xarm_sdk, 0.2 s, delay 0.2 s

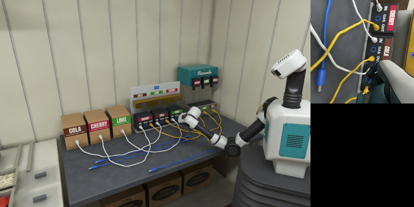R 538 -387 88, -13 -72 -68, 99 -7 -12, 11, tips 17 28 106, 17 66 108, 6 43 74, -10 40 66, -22 39 59. Base. Camera 281 941 753, 33 -88 -35, -94 -35 0
arm.set_servo_cartesian([537.8, -386.8, 88.2, -170.2, 46.4, 92.9])
arm.set_gripper_position(98)
arm.move_thumb(17.1, 28.5, 106.2)
arm.move_index(17.4, 65.7, 107.9)
arm.move_middle(6.2, 43.3, 73.8)
arm.move_ring(-10.1, 40.3, 65.9)
arm.move_little(-21.5, 39.2, 59.5)
base.move(0.0, 0.0, 0.0)

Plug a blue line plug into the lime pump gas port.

arm.set_servo_cartesian([528.3, -366.2, 81.8, -174.2, 47.5, 72.8])
arm.set_gripper_position(102)
arm.move_thumb(17.0, 28.4, 106.2)
arm.move_index(17.9, 66.2, 107.1)
arm.move_middle(6.2, 43.4, 74.0)
arm.move_ring(-10.2, 40.2, 65.7)
arm.move_little(-21.0, 39.1, 58.6)
